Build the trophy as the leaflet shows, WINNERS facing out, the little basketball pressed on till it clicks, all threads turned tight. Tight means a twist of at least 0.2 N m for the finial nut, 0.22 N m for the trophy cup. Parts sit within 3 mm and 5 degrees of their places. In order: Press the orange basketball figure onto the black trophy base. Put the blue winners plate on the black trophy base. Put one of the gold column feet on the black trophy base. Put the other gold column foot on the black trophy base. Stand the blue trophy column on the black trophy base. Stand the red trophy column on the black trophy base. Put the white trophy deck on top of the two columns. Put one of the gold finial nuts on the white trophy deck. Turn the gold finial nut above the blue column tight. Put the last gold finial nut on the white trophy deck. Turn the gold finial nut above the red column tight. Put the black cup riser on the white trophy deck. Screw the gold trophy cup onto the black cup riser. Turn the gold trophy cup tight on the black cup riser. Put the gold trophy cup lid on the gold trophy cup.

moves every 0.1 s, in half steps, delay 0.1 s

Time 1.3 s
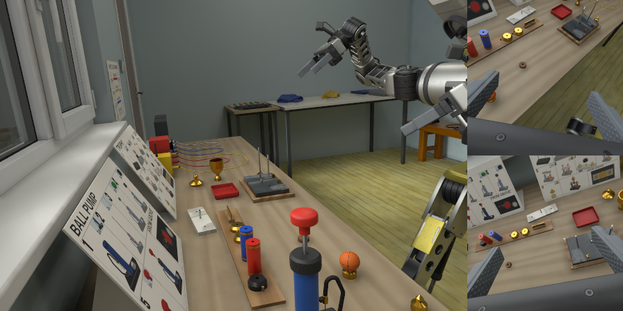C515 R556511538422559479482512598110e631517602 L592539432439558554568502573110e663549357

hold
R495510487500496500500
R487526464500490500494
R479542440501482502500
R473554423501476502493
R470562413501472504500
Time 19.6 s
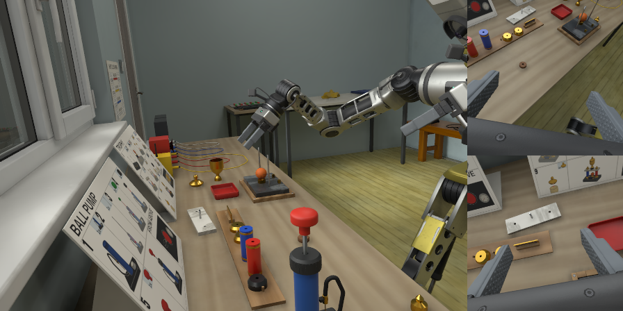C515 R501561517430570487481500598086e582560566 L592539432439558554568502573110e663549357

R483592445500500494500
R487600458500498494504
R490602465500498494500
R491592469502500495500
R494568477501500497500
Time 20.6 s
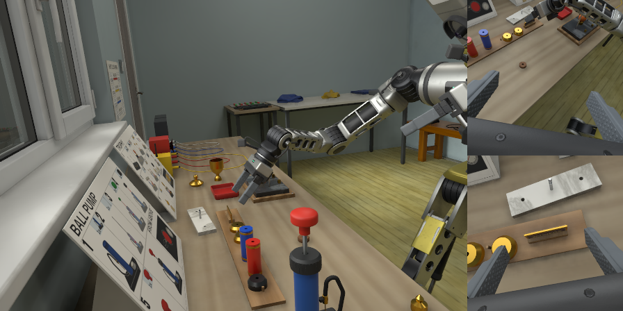C515 R494597497437576488481500598095e582571550 L592539432439558554568502573110e663549357

hold
hold
R488520496500500500491
R474540492500498500483
R469546490
R470542492
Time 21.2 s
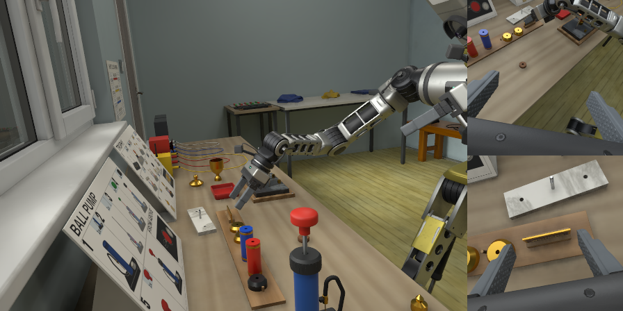C515 R491601496437576487480500598078e581572548 L592539432439558554568502573110e663549357

R474536492
R479526495e487488488
R489514498e489488500
hold
hold
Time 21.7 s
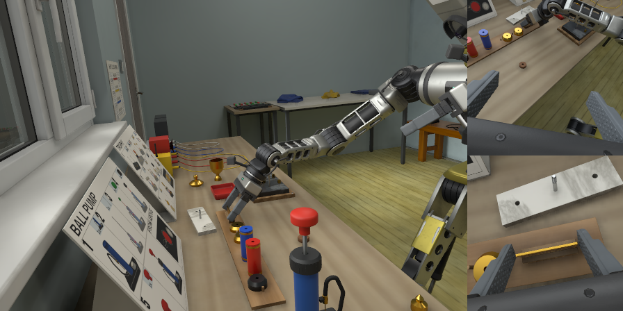C515 R485609494437576487480500598078e578570543 L592539432439558554568502573110e663549357

R502500499500500500460
R502500499500500500460
R500500500500500500460
R499500498500500500490
R499498498500500500490
R500484500500500500490
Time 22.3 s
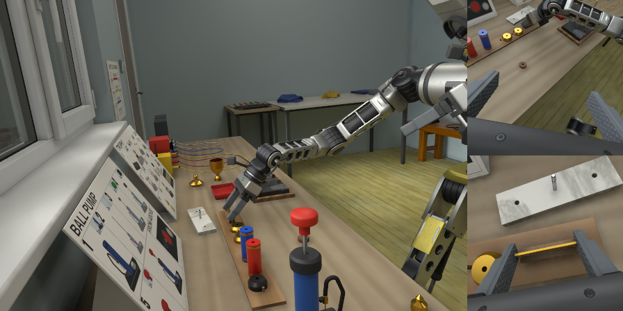C515 R485610494437576487480500598069e578570543 L592539432439558554568502573110e663549357

R500466500
R499450498
R501442497493500498500
R500450500493500498500
R500464500
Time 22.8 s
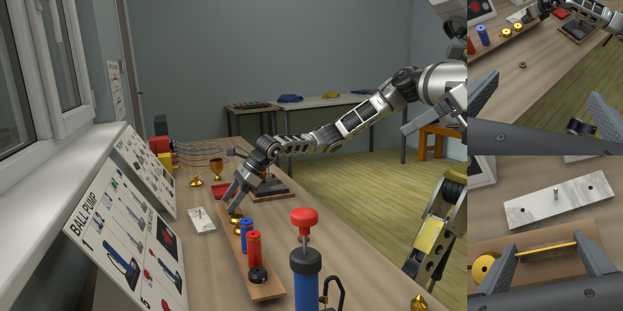C515 R485601494437577488480498598069e577568544 L592539432439558554568502573110e663549357

R501480497
R499488498
hold
R500496500494500500500
hold
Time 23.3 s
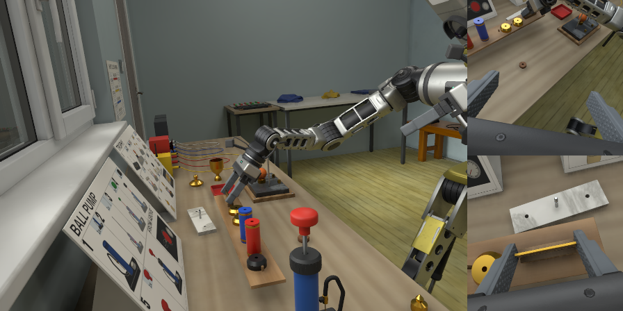C515 R485596494437577488480498598069e576566545 L592539432439558554568502573110e663549357

hold
hold
R527494503
R554488509
R579482515
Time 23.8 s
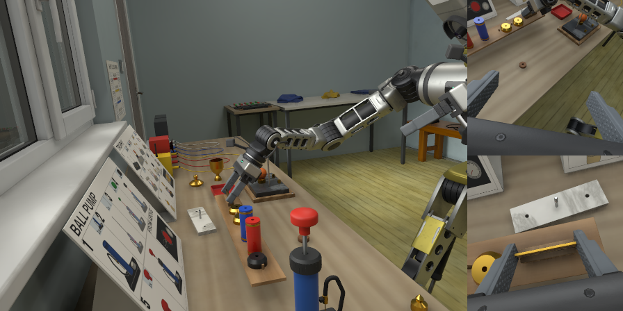C515 R485596495437576488480499598069e577567547 L591539432439558554568502573110e663549357

R595480518
R602480519
R601482522
R598484532497502497500
R592488546
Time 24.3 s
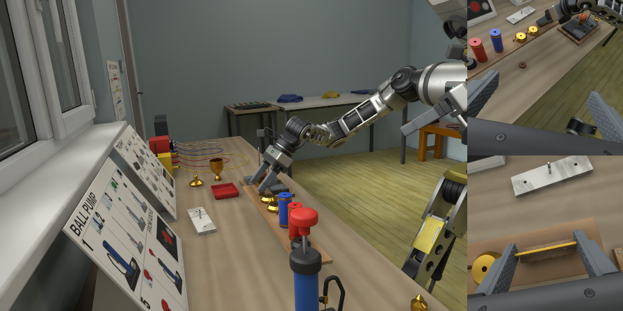C515 R511591499436576487479500598069e587569563 L592539432439558554568502573110e663549357

R582494565
R571500575
R550502570497502497500e552438577
R530504562e540430560
R519504559e529406553
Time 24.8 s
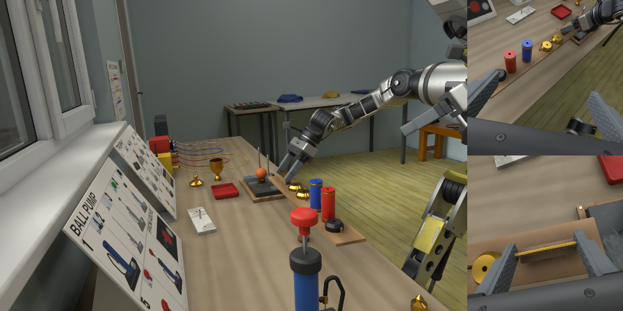C515 R532590516437577487480500598069e601557585 L592539432439558554568502573110e663549357

R514504552e521400543
R508504542e519434525
R502504535497500499500
R498504537
R497504541
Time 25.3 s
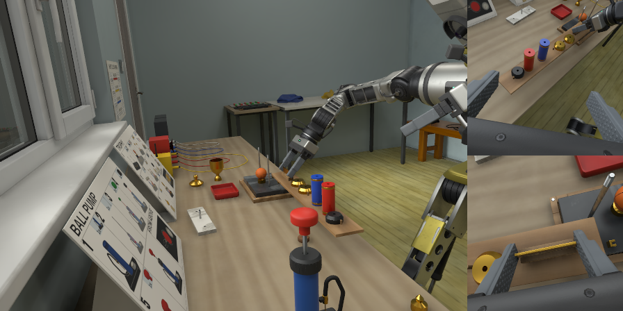C515 R535591528438577487480500598069e608540595 L592539432439558554568502573110e663549357

R494504549
R486508570
R480514589
R478516595496502499500
R480512583
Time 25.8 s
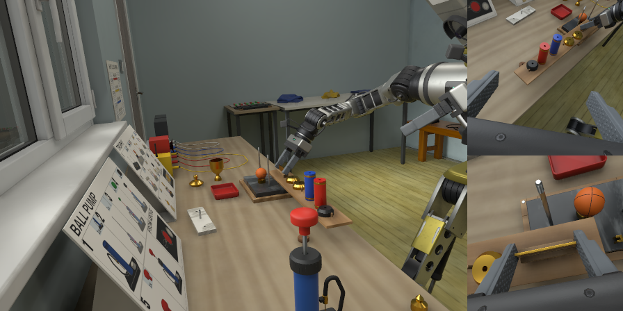C515 R533593543438578487479500598069e623550597 L592539432439558554568502573110e663549357

R486506558
R491502535
R495500517
R499500504
R500500500
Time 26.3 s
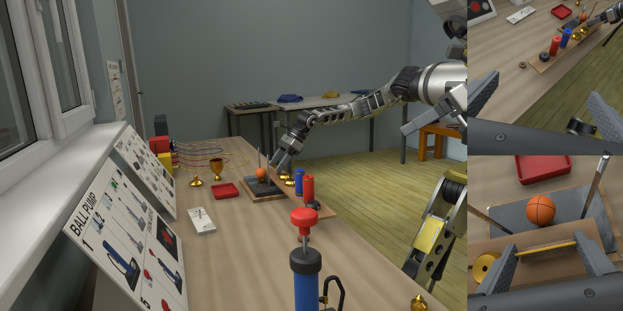C515 R529596560438577487480500598069e628552597 L592539432439558554568502573110e663549357

hold
hold
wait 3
R501496497
hold
R501498497
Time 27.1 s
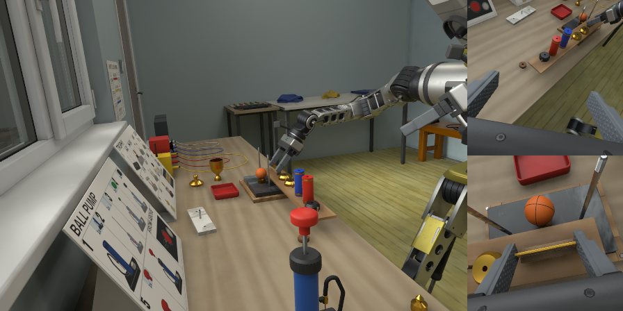C515 R529596560438577487480500598069e628552597 L592539432439558554568502573110e663549357

hold
R501498497
hold
R501502497
R501510497e498496501
R501514497
R502512499
R501506497
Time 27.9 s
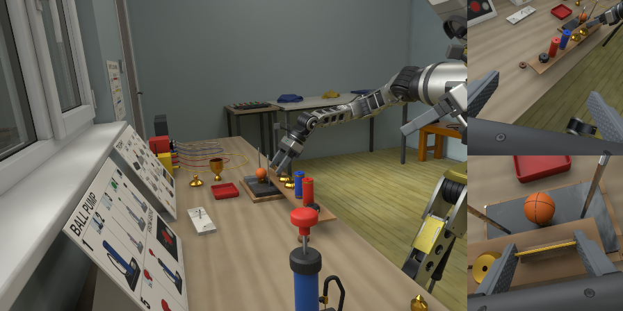C515 R529598560438577487480500598069e628551597 L592539432439558554568502573110e663549357

hold
R502506499
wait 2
R501502497
R501494497496500499500
R501492497
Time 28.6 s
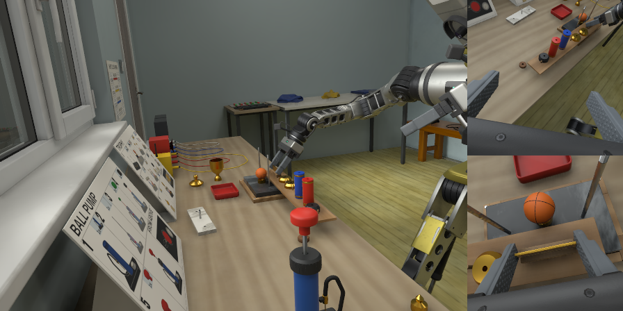C515 R529598560438577487480501598069e628551597 L592539432439558554568502573110e663549357

hold
R499498498
R500502500
R502504499
R502506499497500497500
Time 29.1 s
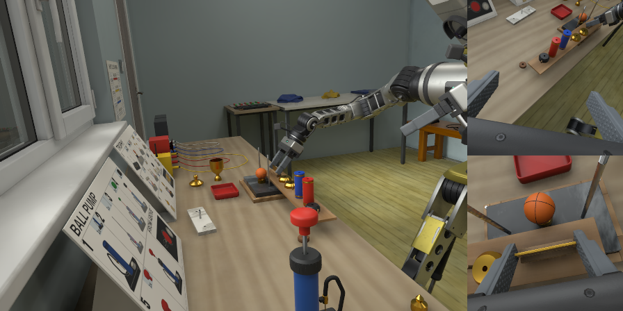C515 R529598560437577487480501598069e629552597 L592539432439558554568502573110e663549357

R501506497
hold
hold
R508490497496500499500
R513476494
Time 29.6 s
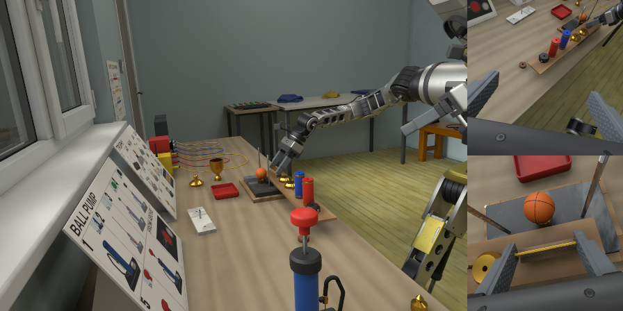C515 R529598560438577487480501598069e628551597 L592539432439558554568502573110e663549357

R512472475496500501500
R516482450
R517490428e476494498
R519494415
R520496411
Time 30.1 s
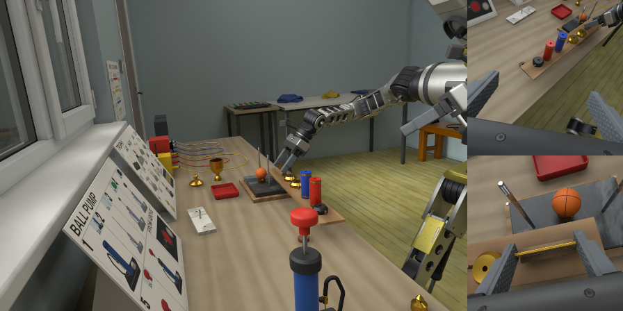C515 R532594550437577488481499598069e627552597 L592539432439558554568502573110e663549357

R520496411
R517496420491496499500
R512496432e441468489
R509498440493498498500e442474484
R498498446e459526472
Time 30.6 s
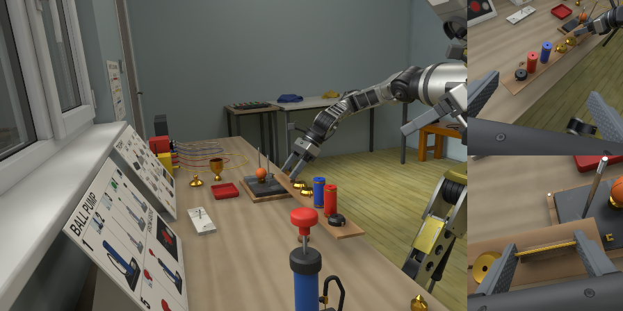C515 R537594528437577487480500598069e612546595 L592539432439558554568502573110e663549357

R487496445e475572458
R483498445e476578449
R468498444e466560444
R450502441e454552435
R435508442e448550425
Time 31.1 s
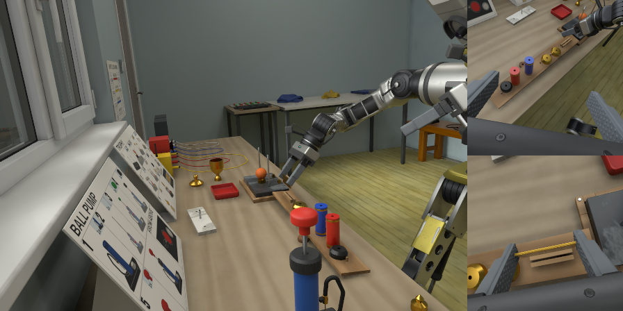C515 R531594514438577485480503598069e603560585 L592539432439558554568502573110e663549357

R430508444
R428508451
R424512459
R422516466
R421520473
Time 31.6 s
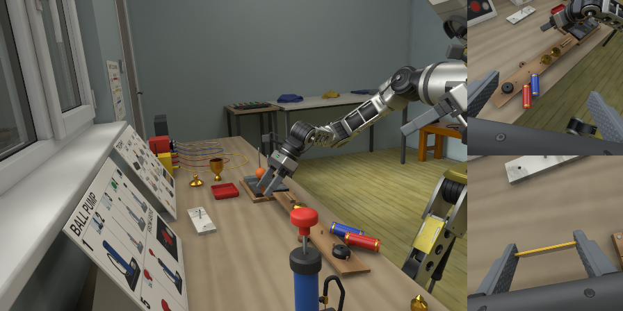C515 R511597500438577485479503598069e590570566 L592539432439558554568502573110e663549357

R416524478
R416526483
R423526486
R431526490
R451528494
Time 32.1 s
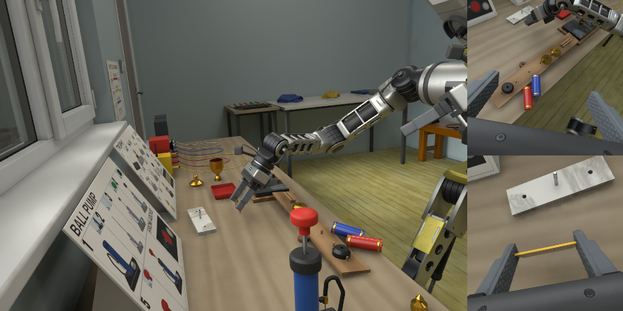C515 R492602495438577485479503598069e580570549 L592539432439558554568502573110e663549357

R476530498
R494526502
R499520504500500500511
R501512502507500502500
hold
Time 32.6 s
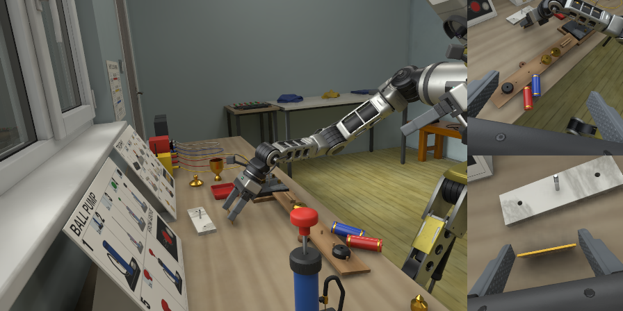C515 R485609494438577485479502598080e578570544 L592539432439558554568502573110e663549357

R500498500500502506500
R501492502495502517500
R501490504495500521500
R503490501496500520500
R500492500496500514500
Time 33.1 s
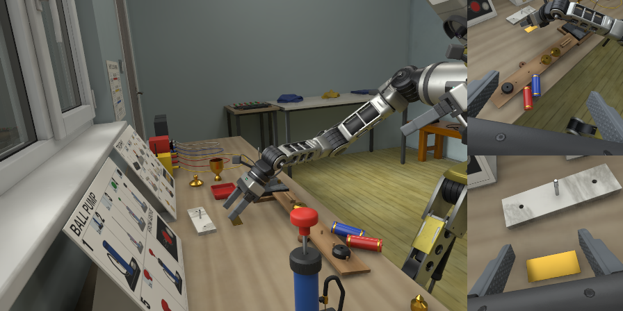C515 R485608494429569485480500598080e581572546 L592539432439558554568502573110e663549357

R500496500498500507500
R500498500499500504500
hold
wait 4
R499502503
hold
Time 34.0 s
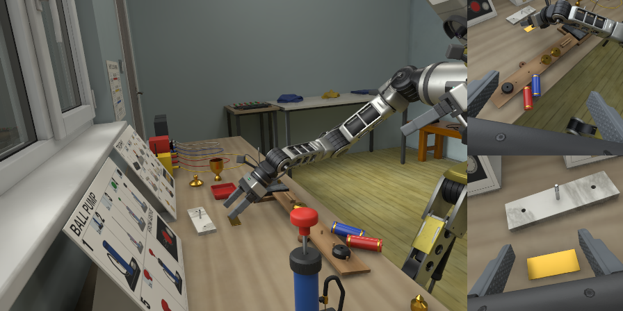C515 R486607494425564485480500598080e583574548 L592539432439558554568502573110e663549357

R499500503
hold
hold
L495510504490510508497
L492522507479518514494
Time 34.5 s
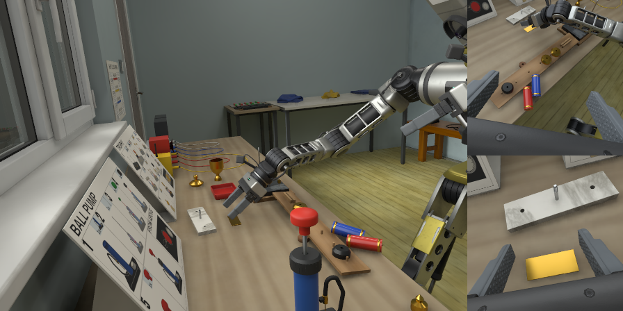C515 R485607494425564485480500598080e583574548 L592539432439558554569504573110e663549357

L489528510474522517500
L489526510474522517497
L489526510475522519500
L488526508475522519496
L491526510474522517500
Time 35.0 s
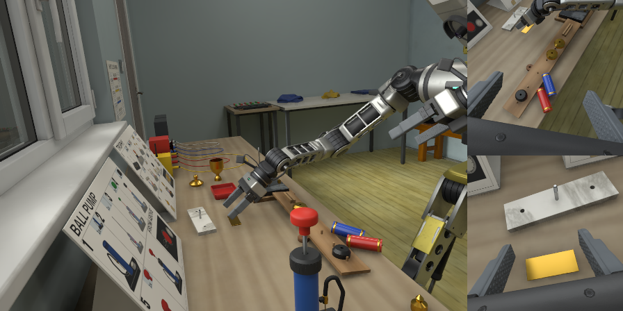C515 R485607494425564485480500598080e583574548 L589547435440560553579531553097e661551359

L490526508474520517497
L488528508474520517500
L489528510474522517497
L489526510474522517500
L488526508474522517497
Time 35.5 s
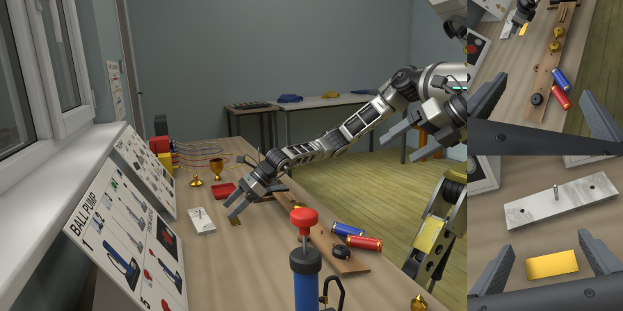C515 R485607494425564485480500598080e583574548 L586554437440563550580555526091e659554360

L488526508476522517500
L491526510476522517497
L491526510474522517500
L489526510474522516497
L488526508476522515500
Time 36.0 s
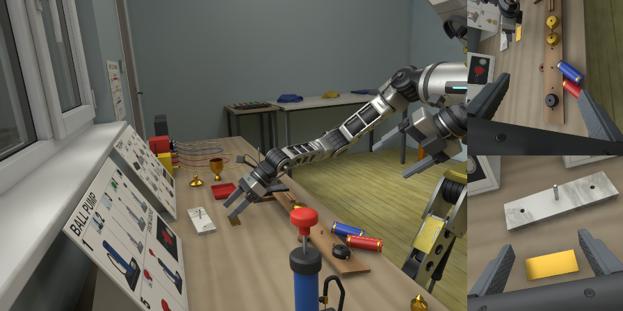C515 R485607494425564485480500598080e583574548 L583561440440564548571570496082e657555362

L488526508476524515496
L491526510476524515500
L489526510474524516497
L489526510474524516500
L491526510476524515497
